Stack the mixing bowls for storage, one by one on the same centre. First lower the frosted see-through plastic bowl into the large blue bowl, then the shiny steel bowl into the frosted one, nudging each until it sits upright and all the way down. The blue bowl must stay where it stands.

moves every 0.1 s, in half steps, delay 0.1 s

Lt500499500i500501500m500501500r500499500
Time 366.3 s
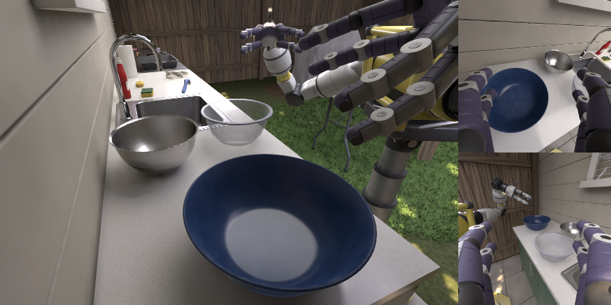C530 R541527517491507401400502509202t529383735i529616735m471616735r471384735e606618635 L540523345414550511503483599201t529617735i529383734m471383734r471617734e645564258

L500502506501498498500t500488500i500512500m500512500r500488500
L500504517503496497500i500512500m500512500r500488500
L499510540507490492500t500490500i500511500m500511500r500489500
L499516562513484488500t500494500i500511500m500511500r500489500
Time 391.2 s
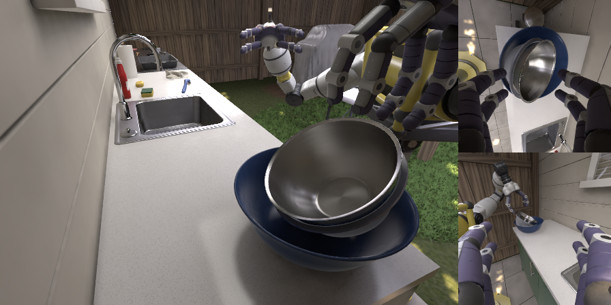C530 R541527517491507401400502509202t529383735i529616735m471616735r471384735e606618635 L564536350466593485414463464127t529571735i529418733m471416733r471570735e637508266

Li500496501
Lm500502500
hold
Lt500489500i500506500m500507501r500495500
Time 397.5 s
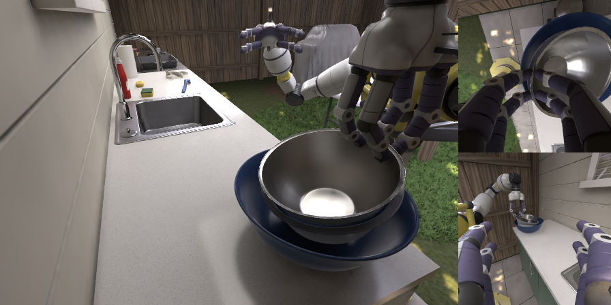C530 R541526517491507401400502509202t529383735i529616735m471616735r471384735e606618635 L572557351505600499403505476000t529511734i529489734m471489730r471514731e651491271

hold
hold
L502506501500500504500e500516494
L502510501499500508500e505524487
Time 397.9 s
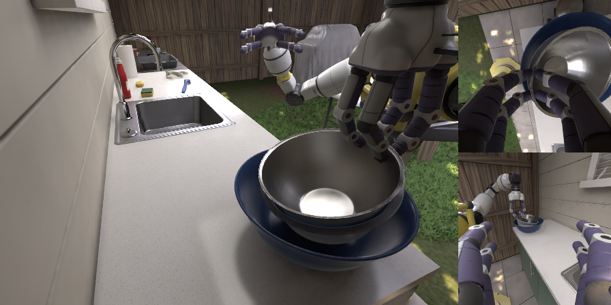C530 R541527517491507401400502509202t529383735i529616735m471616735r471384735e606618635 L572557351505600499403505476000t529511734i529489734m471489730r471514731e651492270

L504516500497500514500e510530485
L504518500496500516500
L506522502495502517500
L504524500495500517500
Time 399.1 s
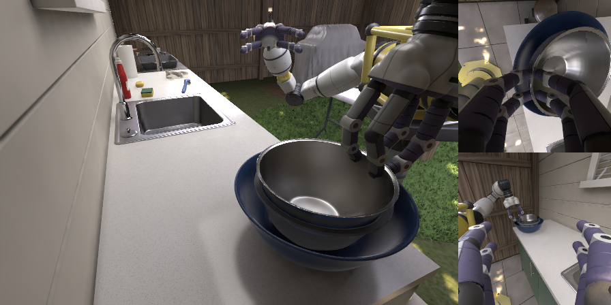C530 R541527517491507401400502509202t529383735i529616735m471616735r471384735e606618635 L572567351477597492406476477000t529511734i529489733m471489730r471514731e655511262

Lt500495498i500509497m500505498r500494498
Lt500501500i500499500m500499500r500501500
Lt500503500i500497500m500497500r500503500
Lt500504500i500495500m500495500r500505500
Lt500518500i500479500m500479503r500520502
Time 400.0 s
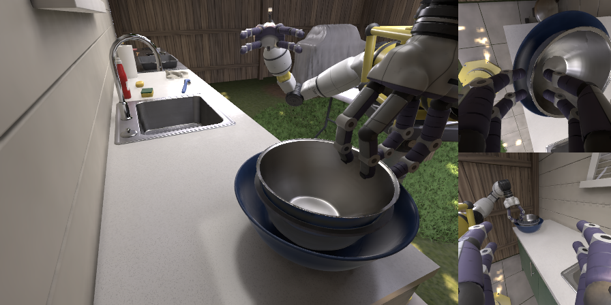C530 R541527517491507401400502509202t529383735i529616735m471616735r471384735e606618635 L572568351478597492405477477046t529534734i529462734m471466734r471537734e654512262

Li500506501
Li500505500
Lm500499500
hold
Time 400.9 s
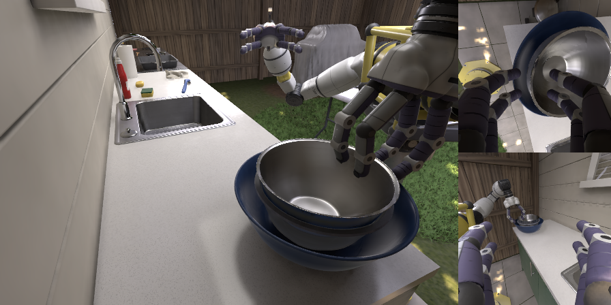C530 R541527517491507401400502509202t529383735i529616735m471616735r471384735e606618635 L572567351478597492405477477078t529553734i529449735m471449734r471552735e655511262

L503488510503492499500i500491500m500491500
L501492513503486499500
L501496518503484499500
L505500519503484499500
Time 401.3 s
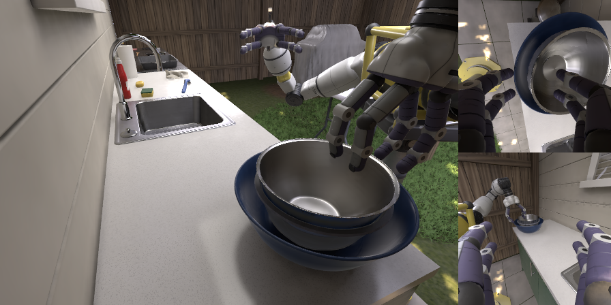C530 R540527517491507401400502509202t529383735i529616735m471616735r471384735e606618635 L572565353479597491407477471103t529565734i529436734m471436734r471565735e656504264

L504500517504486500500
L503498514504488500500
L503500510503492499500
L502502505503494499500
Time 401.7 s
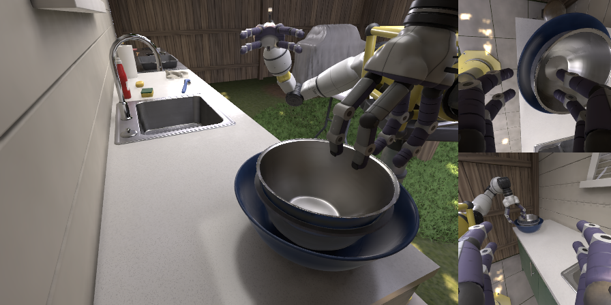C530 R541527517491507401400502509202t529383735i529616735m471616735r471384735e606618635 L573565357481598491410479461103t529565734i529436734m471436734r471565735e657495268

L501512503
L500528500
L498546499e486532488
L496554498e482536486
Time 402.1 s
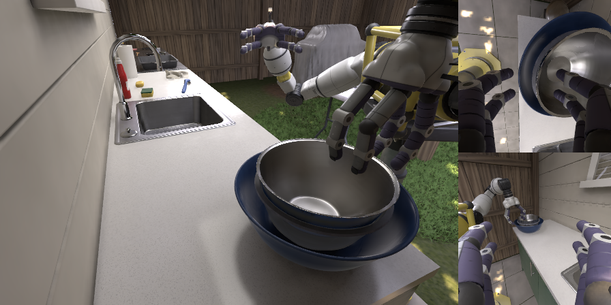C530 R541527517491507401400502509202t529383735i529616735m471616735r471384735e606618635 L573569357481598491411479459103t529565734i529436734m471436734r471565735e656495268

L493548497e485528490
L491532496e490518494
L494516498
hold
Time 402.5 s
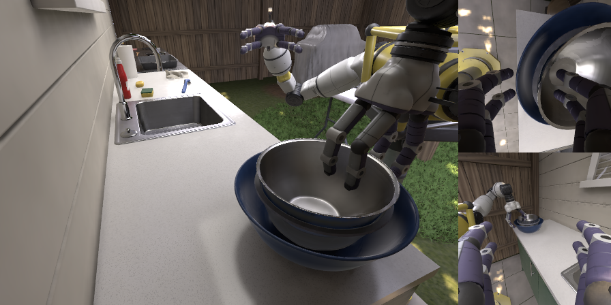C530 R541527517491507401400502509202t529383735i529616735m471616735r471384735e606618635 L572578357482598491411480459103t529565734i529436734m471436734r471565735e653501266

hold
hold
L496500498
L491500496499500502500
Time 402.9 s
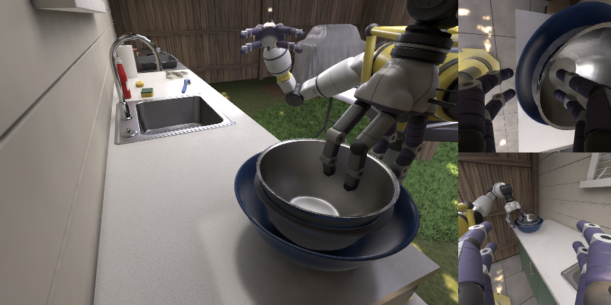C530 R540527517491507401400502509202t529383735i529616735m471616735r471384735e606618635 L572578356481598491411479459103t529565734i529436734m471436734r471565735e653502266

L484500491
L479498489499500502500
L475498488498500504500
L475498488
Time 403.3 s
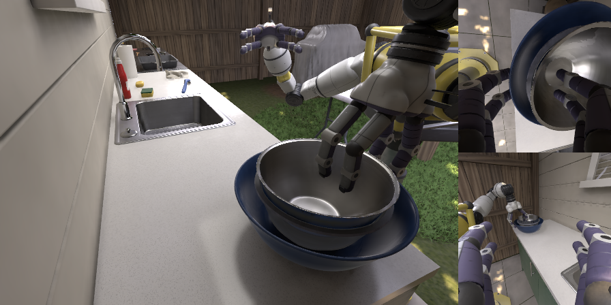C530 R540527517491507401400502509202t529383735i529616735m471616735r471384735e606618635 L568578355480598491411478459104t529565734i529435734m471436734r471565735e652502266

L477498488498500504500
L475500488498500504500
L474498489498500506500
L476498490i500502500
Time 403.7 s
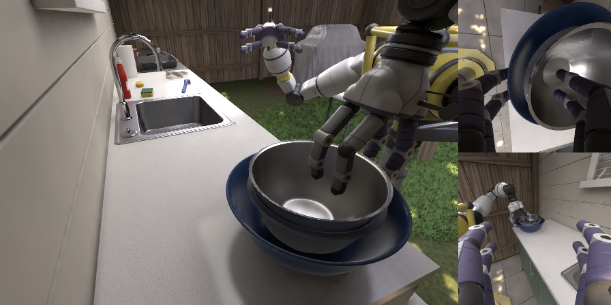C530 R541527517491507401400502509202t529383735i529616735m471616735r471384735e606618635 L563577352479597490412477460105t529565734i529434735m471434734r471565735e651502266

L480498490
L486500492m500502500
L493498497499500502500i500502500
L498498499
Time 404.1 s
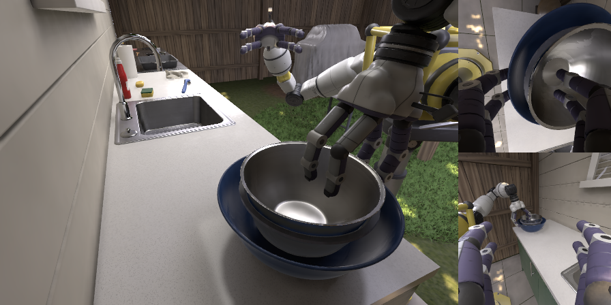C530 R541527517491507401400502509202t529383735i529616735m471616735r471384735e606618635 L559577350477597490412475460105t529565734i529434735m471435734r471565735e651502266

Li500502500
hold
Li500502500
L496500498
L493500497499500502500i500502500m500502501
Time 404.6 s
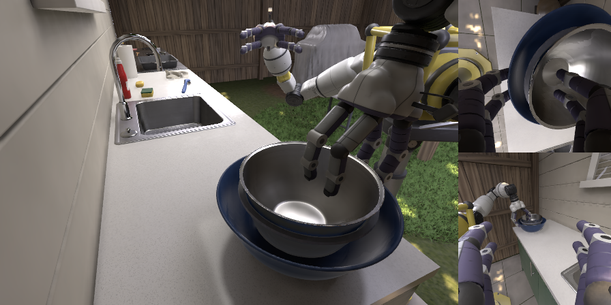C530 R541527517491507401400502509202t529383735i529616735m471616735r471384735e606618635 L559577350477597490412474460104t529565734i529435735m471435734r471565735e651502266

L485500494
L480498492497500501500
L475498488497500501500
L475498488498500504500i500502500
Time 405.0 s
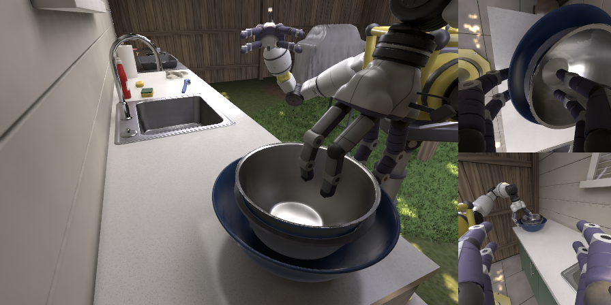C530 R541527517491507401400502509202t529383735i529616735m471616735r471384735e606618635 L556577349476596489412474460104t529565734i529435735m471435735r471565735e650500267

L475500488m500501499
L473498487498500504500
L472498489498500504500
L475498488498500506500
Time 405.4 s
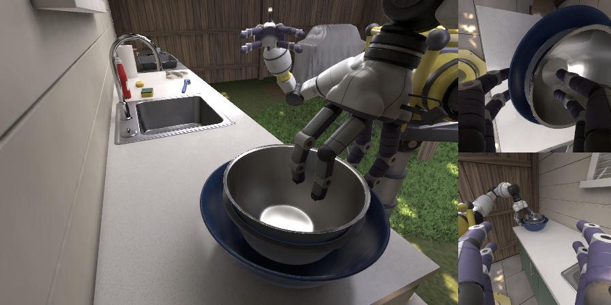C530 R541527517491507401400502509202t529383735i529616735m471616735r471384735e606618635 L551577346475596488413472460103t529565734i529436735m471435735r471565735e649500267

L477498488
L479498489
L481498492
L489500495499500502500
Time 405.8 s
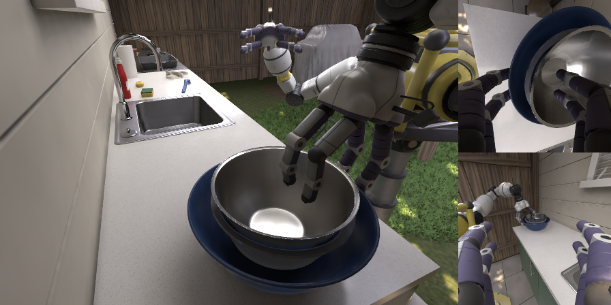C530 R541527517491507401400502509202t529383735i529616735m471616735r471384735e606618635 L546576344473596487413470460103t529565734i529436735m471435735r471565735e648499267

hold
Li500501499
L500498500499500502500
hold
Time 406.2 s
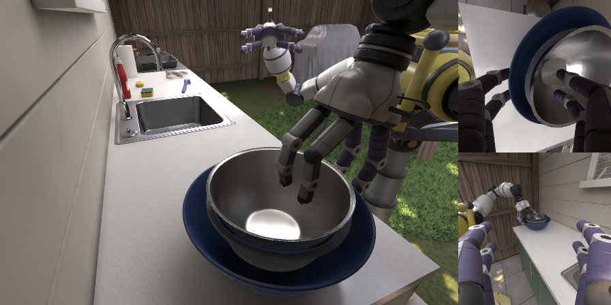C530 R541527517491507401400502509202t529383735i529616735m471616735r471384735e606618635 L544576344473595487413470461103t529565734i529436735m471435735r471565735e647499268

L502500501i500501500
L509500504e500508496
L519496508
L525486512i500499500m500499500
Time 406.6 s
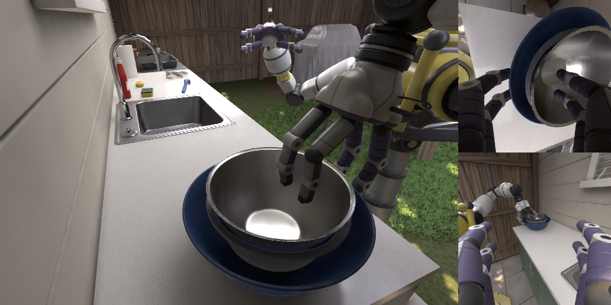C530 R540527517491507401400502509202t529383735i529616735m471616735r471384735e606618635 L545576344472595487413469461103t529565734i529436734m471436734r471565735e648500267

L527470513m500499500
L520444510
L511424505
L509412504
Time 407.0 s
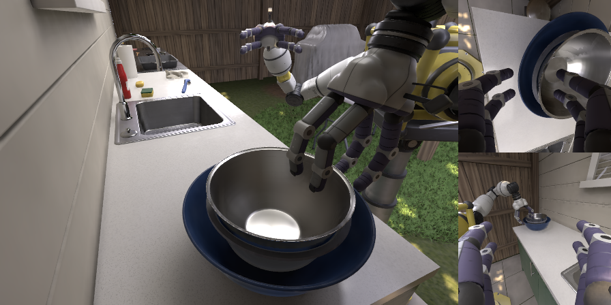C530 R541527517491507401400502509202t529383735i529616735m471616735r471384735e606618635 L550570346471595487414468461103t529565734i529436734m471435734r471565735e650498268

L517410507500500500500
L529408514498500504500e527460519
L540412518496500505500e531462519
L542420519496498505500e533462520
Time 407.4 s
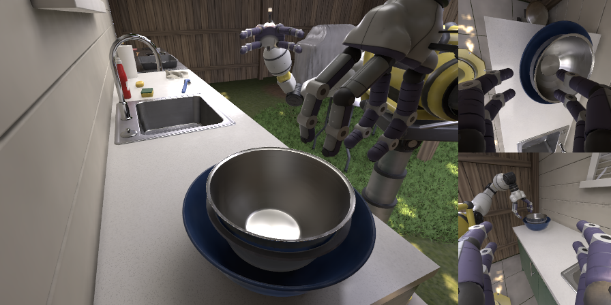C530 R541527517491507401400502509202t529383735i529616735m471616735r471384735e606618635 L554551348470595487414467461104t529565734i529435734m471435734r471565735e656490271

L538430518498498506500
L527450513498500504500
L519470508
hold
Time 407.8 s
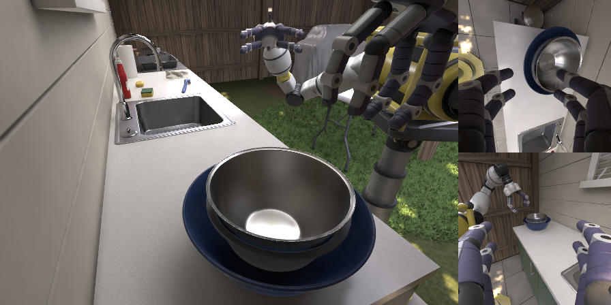C530 R541526517491507401400502509202t529383735i529616735m471616735r471384735e606618635 L562537351466593484416462461104t529565734i529435734m471435734r471565735e662484274

L501496503
hold
hold
hold
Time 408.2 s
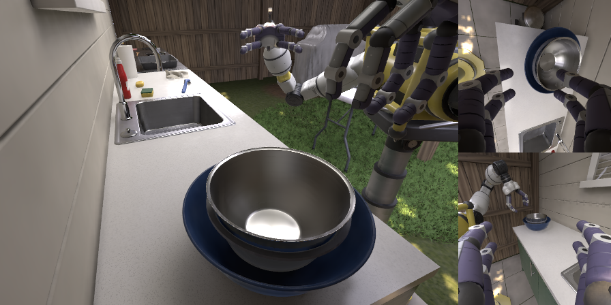C530 R541527517491507401400502509202t529383735i529616735m471616735r471384735e606618635 L562535352466593484416463461104t529565734i529435734m471435734r471565735e663482275

hold
hold
hold
hold
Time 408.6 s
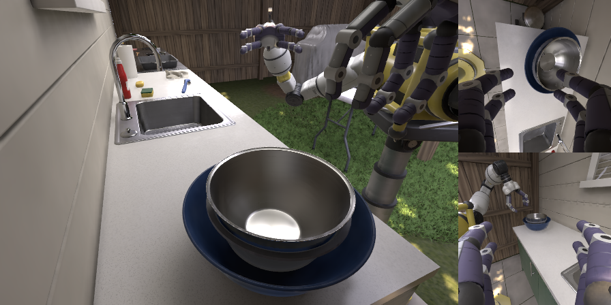C530 R541527517491507401400502509202t529383735i529616735m471616735r471384735e606618635 L562535352466593484416463461104t529565734i529435734m471435734r471565735e663482275

hold
hold
hold
hold
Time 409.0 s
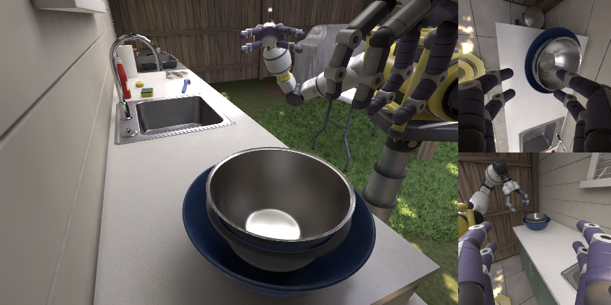C530 R541527517491507401400502509202t529383735i529616735m471616735r471384735e606618635 L562535352466593484416463461104t529565734i529435734m471435734r471565735e663482275

done
